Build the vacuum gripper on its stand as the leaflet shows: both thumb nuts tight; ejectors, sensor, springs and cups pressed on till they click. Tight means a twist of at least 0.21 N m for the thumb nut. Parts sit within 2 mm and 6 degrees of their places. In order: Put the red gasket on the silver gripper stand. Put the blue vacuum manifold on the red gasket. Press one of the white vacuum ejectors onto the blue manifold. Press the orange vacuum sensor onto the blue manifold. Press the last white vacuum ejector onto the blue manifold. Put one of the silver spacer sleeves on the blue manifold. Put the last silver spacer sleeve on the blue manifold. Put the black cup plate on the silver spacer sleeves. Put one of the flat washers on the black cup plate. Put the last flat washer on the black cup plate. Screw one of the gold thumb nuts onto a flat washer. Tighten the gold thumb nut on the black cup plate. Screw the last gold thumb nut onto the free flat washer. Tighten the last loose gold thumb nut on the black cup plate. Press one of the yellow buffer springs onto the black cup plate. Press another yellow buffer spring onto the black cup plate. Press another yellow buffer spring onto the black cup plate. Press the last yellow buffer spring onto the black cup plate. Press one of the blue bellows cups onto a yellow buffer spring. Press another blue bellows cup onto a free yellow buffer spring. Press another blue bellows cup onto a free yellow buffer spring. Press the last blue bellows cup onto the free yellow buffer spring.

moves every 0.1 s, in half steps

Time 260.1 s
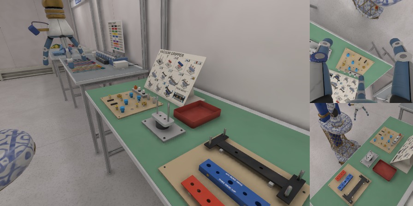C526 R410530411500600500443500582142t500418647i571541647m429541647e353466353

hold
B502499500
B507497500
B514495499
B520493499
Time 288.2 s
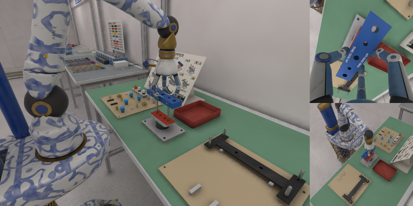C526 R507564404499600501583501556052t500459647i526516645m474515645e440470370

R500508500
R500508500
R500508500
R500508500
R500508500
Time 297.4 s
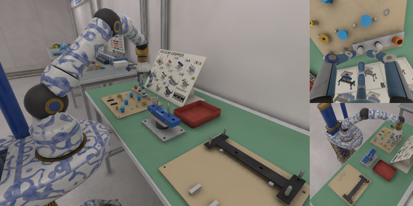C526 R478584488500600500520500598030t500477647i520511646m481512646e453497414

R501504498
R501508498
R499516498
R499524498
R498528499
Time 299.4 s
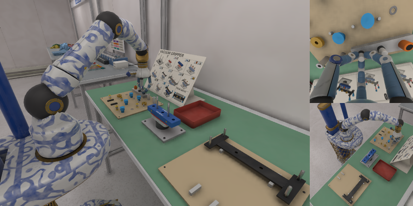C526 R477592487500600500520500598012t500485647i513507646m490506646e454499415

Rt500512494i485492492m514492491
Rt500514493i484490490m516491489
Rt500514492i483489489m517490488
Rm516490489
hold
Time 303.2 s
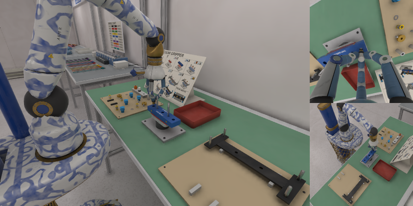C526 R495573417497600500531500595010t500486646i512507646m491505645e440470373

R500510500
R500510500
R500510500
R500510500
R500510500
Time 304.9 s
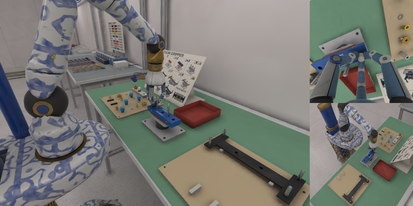C526 R495578417496600500531501595011t500485646i513507646m491505645e444472374

Rt500499500i501501500m499501500
Rt500499500i502501500m499501500
Rt500498500i502501500m498501500
Rt500494500i505503500m492505500
Ri504503500m492505501
Rt500497500
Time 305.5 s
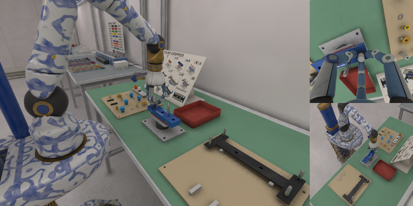C526 R495578417496600500531501595026t500478646i519510646m483510646e444472374

R500496500
R500488500
R499478502t500497500i503502500m496502500
R493466517500498500500
R487462540500496500500t500497500
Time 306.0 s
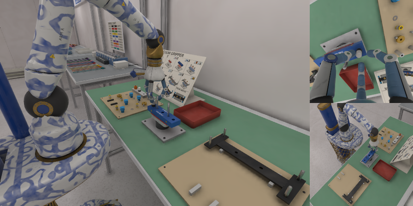C526 R494573420496600500530501595034t500475647i521512646m479512646e442471374

R477472572500492500500
R468488597501490498500e516510527
R463498608501488498500
R462500610501486498500
R462500612501486498500
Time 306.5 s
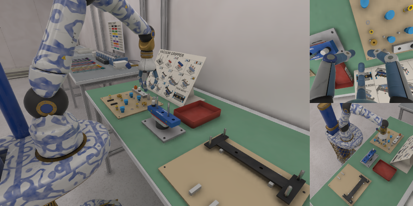C526 R484570447498600499519501598035t500474647i522513646m478513646e445474382

R462500612502486501500
R464500611502486499500
R464500611502488499500
R462500612501488498500
R462502612501486498500
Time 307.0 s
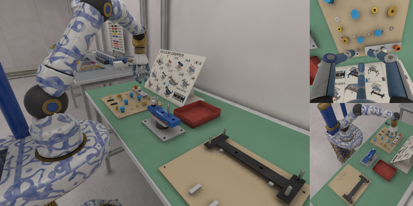C526 R474570477498600499507501600035t500474647i522513646m478513646e450485401

R462504612502486499500
R462508610502486499500
R463520606502486499500
R467534599503488497500
R476548574503490497500
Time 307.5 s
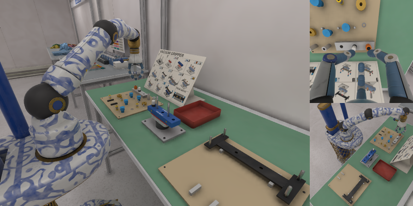C526 R463576505500600499495501600035t500474647i522513646m478513646e447505425

R483554547502494499500
R494544523
R500530508
R502514501
hold
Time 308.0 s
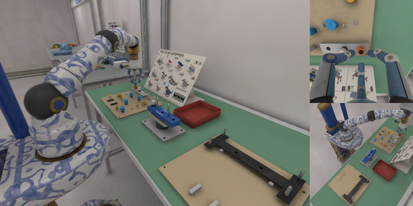C526 R462584510500600500494500600035t500474647i522513646m478513646e446514431

hold
hold
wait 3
R500504500
R500510500
R500520500
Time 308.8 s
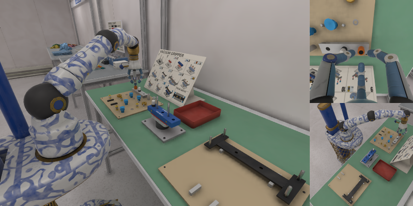C526 R462585510500600500494500600035t500474647i522513646m478513646e446514431

R500526500
R500530500
R501530498
R500522500
R500512500t500503500i498499500m502499500
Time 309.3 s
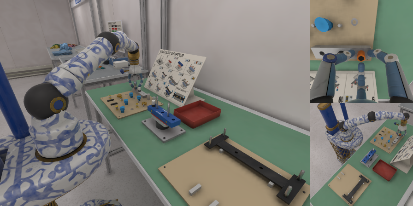C526 R462593510500600500494500600035t500474647i522513646m478513646e447516431

Rt500505500i497498500m504498500
R500502500t500505500i497498500
Rt500505500i496498500m504498500
Rt500505500m504498500
Rt500505500i496498500m504498500
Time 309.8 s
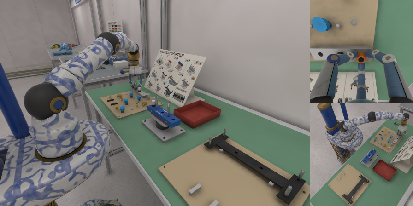C526 R462594510500600500494500600024t500481647i518510646m483510646e447516431

Rt500499500i496498500m504498500
Ri496498500m504498500
Ri501500500m504498500
Rm504497500
R501500498t500505498i494497497m505497497
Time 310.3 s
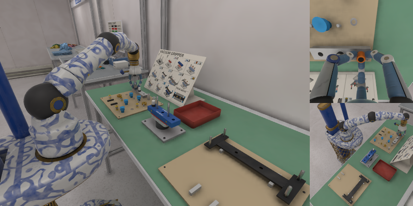C526 R462593510500600500494500600020t500480647i517509647m487507647e447516431

Rt500513494i483491491m514492491
Rt500516492i479488488m517490488
Rt500515493i481489489
hold
Ri483489490
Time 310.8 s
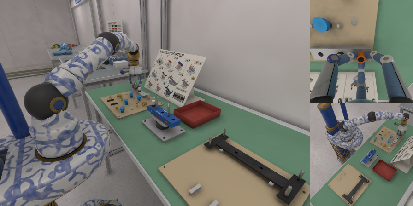C526 R462594510500600500494500600015t500482646i514509646m489506645e447516431

R500498500i483488490
R500490500
R498480499
R499460498
R502438494
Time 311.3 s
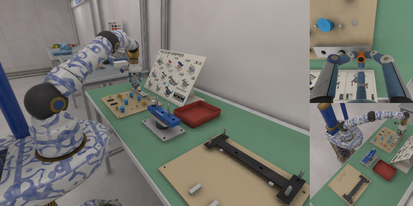C526 R462589510500600500494500600015t500482646i514509646m489506645e446514431

R509414482m516492490
R514400464
R522402440t500517492i480486487m519491488
R530412419t500519491i478485485m521489486
R539428401t500520489i475483482m523488484
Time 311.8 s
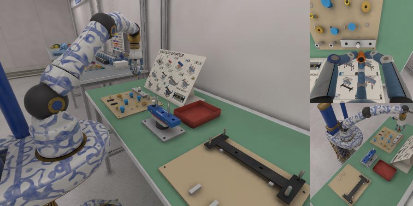C526 R467565498500600501493499600015t500482646i514509646m489506645e447497418

R542446389
R544462383
R544474381e500444407
R547484380
R547490378
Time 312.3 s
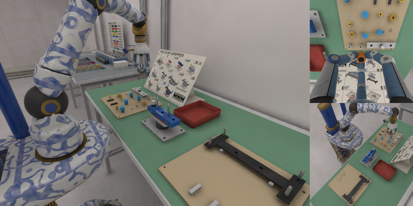C526 R479555467501600501493499600015t500483646i514509646m489506645e447479392

R547496378
R547498378
R547500378
R545500377
R545502377498500501500
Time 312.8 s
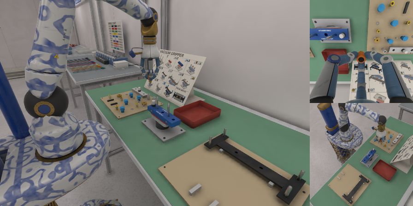C526 R492554434501600501493499600015t500483646i514509646m489506645e439471375

R547504380
R546516382
R542532391
R529552421
R519564453
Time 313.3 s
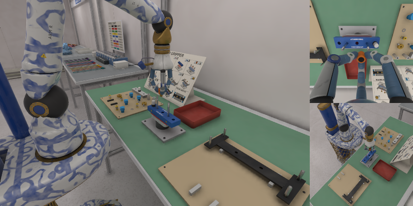C526 R503561405500600500493500600015t500483646i514509646m490506645e438469368

R510556480
R502536494500500500500i475482481m522489485
R498516499
Rt500517491i478484484m519490488
Rt499514493i482486488m515493491
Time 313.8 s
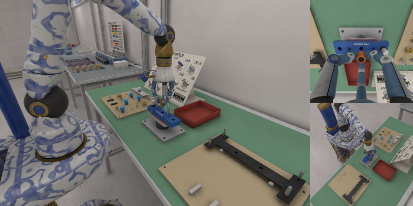C526 R504570403500600500493500600015t500482646i514509646m489506645e441470368

hold
hold
Rm515493492
hold
hold
R502502501
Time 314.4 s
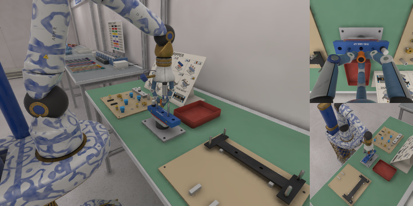C526 R504570403500600500493500600015t500482646i514509646m489507646e441470368

R502506501499500502500
R502510501497500503500
R502510501497500503500
R500510500499500504500
R500510500
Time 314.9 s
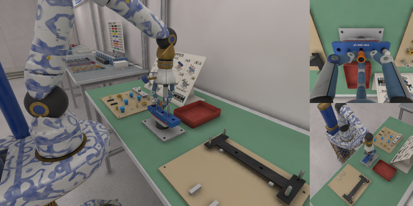C526 R505573403497600499493501600015t500482646i514509646m489507646e444471368

R500510500499500502500
R500510500
R500510500
R500510500
R500510500
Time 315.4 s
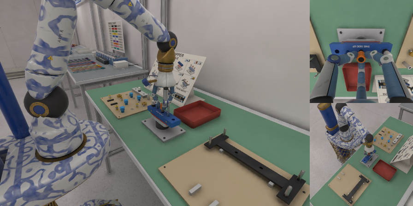C526 R505576403496600498493501600015t500482646i514509646m489507646e446472369

R500508500
R500508500
R500510500
R500510500
R501510498
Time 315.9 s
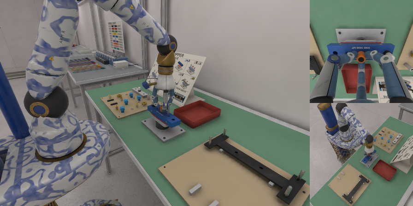C526 R505578403496600498493501600015t500482646i514509646m489507646e447473369

R501510498
R500510500
R500506500
hold
Rt499516492i479484485m517492490
R502502501t499518491i477483483m519491488
Rt499520489i475481480m521489486
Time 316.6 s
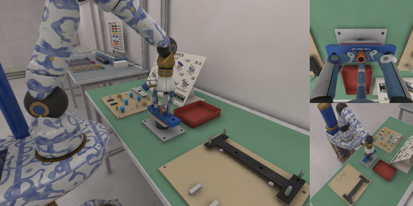C526 R505580403496600498493501600016t500482646i515508646m490506645e448473369

Rt500511495i486490492m511494494
R502500501t500499500i499500500m500500501
Ri501501500m499501500
R500500500t500499500i501501500m498501500
Rt500499500i501501500
R500500500t500498500i501501500m497501500
Rt500496500i503502500m497502500
Rt500498500
Rm495503501
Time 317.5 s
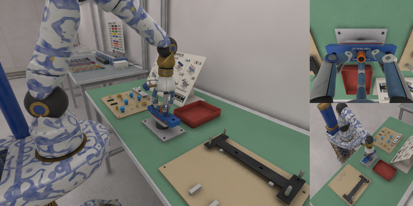C526 R505580403496600498493501600026t500477646i519511647m485509646e448473369

R500498500m495503501
R500488500
R500472500m497502500
R500446500m498501500
R499424504m499500500
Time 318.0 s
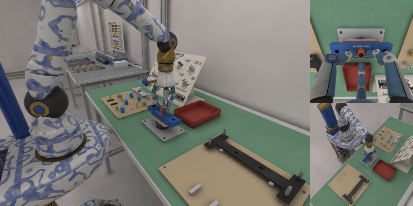C526 R505574403497600498493501600030t500477646i520512647m480512646e445472369

R491412527500498500500
R481414555500494500500
R469440587500490500500
R461468608500488500500
R458488619500488500500
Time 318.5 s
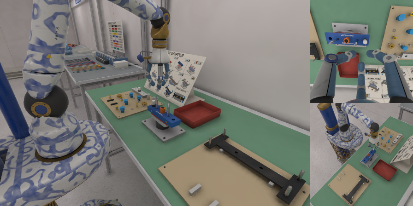C526 R499556420498600498487502599030t500477646i520512647m480512646e440470372

R457498621502490501500
R458500619502488501500
R458500619502488499500
R457502621502488499500
R457506621502488499500
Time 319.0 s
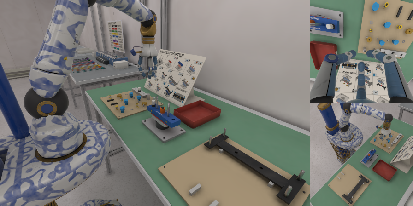C526 R486555453498600498476501597030t500477646i520512647m480512646e447476386

R460512620502488499500
R458518617502488499500
R459528615502488499500
R460542611502490499500
R464562602505490497500
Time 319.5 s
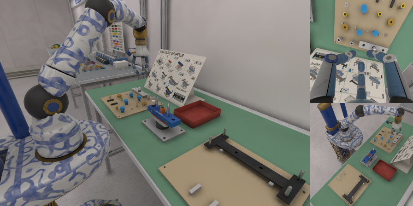C526 R475562484499600498466502594030t500477646i520512647m480512646e451490408

R470578587505488497500
R480582559502490499500
R491580533502494499500
R498560514
R501538504
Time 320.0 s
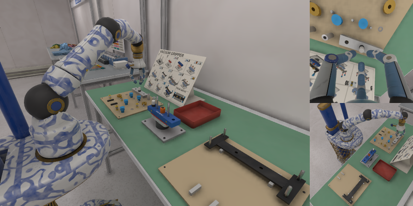C526 R470581499500600499460501592030t500477646i520512647m480512646e451503421

R500518500
hold
hold
hold
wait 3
R500504500
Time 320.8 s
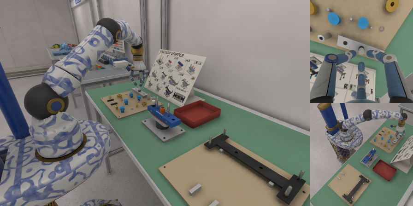C526 R470584499500600500460500592030t500477646i520512647m480512646e451504421

R500508500
R500516500
R499524498
R498526499
R500524500
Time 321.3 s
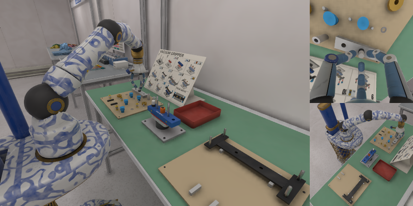C526 R469589499500600500460500592030t500477646i520512647m480512646e452505422

R500518500
R500510500t500502500i498498500m502499500
R500504500t500504500i496497500m504498500
R500502500t500504500i496497500m504498500
Rt500504500i495497500m504498500
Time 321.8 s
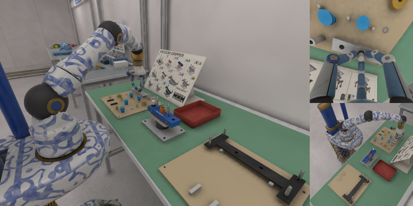C526 R469592499500600500460500592023t500480646i517509647m483510647e452506422

R501500498t500504500i495497500m504497500
Rt500504500i495497500m504497500
Rt500504500i495497500m504497500
Rt500499500i499500499m505498500
Rt500499500i500500499m505498500
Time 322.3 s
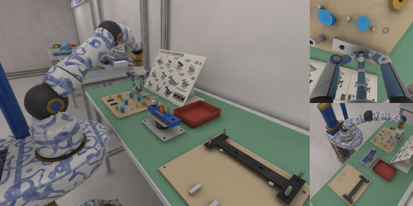C526 R469592498500600500460500592014t500484647i512507648m488507647e452506422

Rt500505498i493496497m504498498
Rt500513494i483490491m513493491
Rt500517492i478487487m518490487
hold
hold
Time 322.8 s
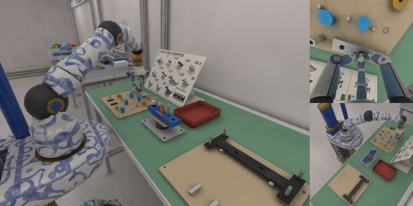C526 R469592498500600500460500592010t500486646i511507647m490506646e452506422

R500492500
R500480500
R500462500
R501446496e501484488
R507424483
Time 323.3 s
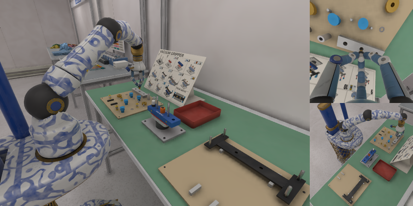C526 R470582498500600500460500592010t500486646i511507647m490506646e452503420

R513410468
R521408446t500517491i478486484m520489486
R530416425499498502500t500519490i475485482m522488484
R537432406t500521488i473484479m524487482
R540448397
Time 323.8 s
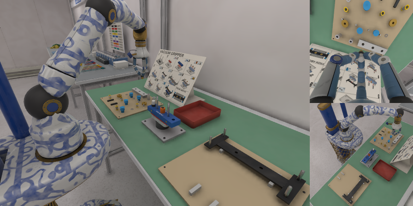C526 R477561479500600501459499591009t500486646i510507647m490506646e452488404

R542462391
R543474387
R545482386498498501500
R546488384
R546494384
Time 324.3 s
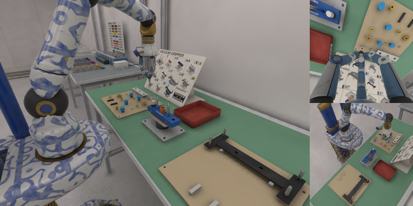C526 R490555449500600501458499591009t500486646i510507647m490506646e447475383

R546498384
R545498386
R543500385498498499500
R543500385
R545500386
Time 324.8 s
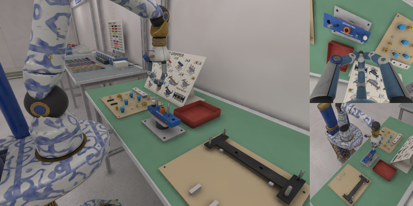C526 R502555418500600501457500590009t500486646i510507647m490506646e440470370

R545500386
R544500388
R542510391499498502500t499518490i477484482m521488485
R539524399t499520489i475483481m523487484
R526548434498500499500t499518490i477485483m520489486
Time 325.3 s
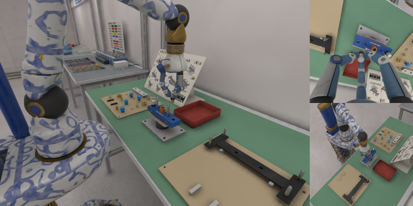C526 R514559389499600501456499590009t500486646i510507647m490506646e441470364

R511564474t499520489i475484481m523488484
R501554496t499521488i474483479m524487483
R500534500t499521488
R500514500t499521488
Rt499515492i480487486m517490489
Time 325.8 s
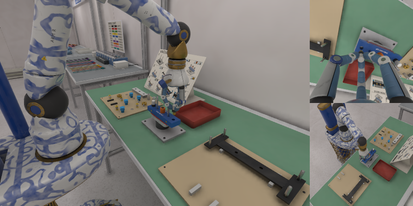C526 R515569388500600500456500590009t500486646i510507647m490506646e445471363

R498500501t499515493m516491490
Rt499515492
R500500500t499515492
hold
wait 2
R500502500
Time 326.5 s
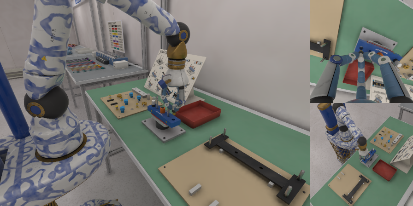C526 R514569388500600500457500590010t500485646i510507647m490506646e445471363

R500506500498500501500
R500510500
R500510500498500501500
R500510500498500501500
R499510502498500501500t499516492
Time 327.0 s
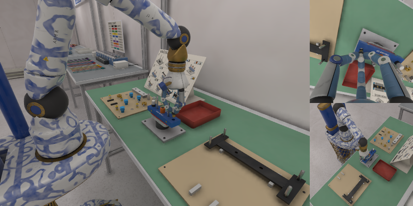C526 R514572388498600498457501590010t500485646i510507647m490506646e447472364

R499510502t499516492
R500510500498500499500t499516492
R501510498t499515492
R500510500t499516492
R500510500t499516492
